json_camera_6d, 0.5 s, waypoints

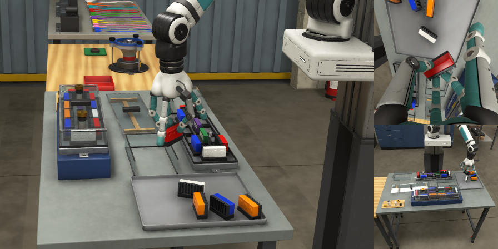R -35 4 1575, 1 92 40, -82 -22 52, 23, tips 0 -21 146, 95 -31 143, 11 16 146, -11 16 146, -93 -31 143. Base. Camera 1583, 5 -94 -35
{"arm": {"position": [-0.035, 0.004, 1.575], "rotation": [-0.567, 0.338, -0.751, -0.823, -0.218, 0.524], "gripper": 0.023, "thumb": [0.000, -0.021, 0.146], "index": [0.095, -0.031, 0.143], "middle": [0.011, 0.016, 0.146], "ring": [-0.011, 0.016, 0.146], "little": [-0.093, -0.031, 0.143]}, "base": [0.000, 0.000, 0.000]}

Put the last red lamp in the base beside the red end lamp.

{"arm": {"position": [-0.006, -0.059, 1.709], "rotation": [-0.258, 0.426, -0.867, -0.965, -0.081, 0.248], "gripper": 0.009, "thumb": [0.000, -0.005, 0.137], "index": [0.099, -0.033, 0.140], "middle": [0.005, 0.002, 0.138], "ring": [-0.005, 0.003, 0.139], "little": [-0.090, -0.029, 0.145]}, "base": [0.000, 0.000, 0.000]}
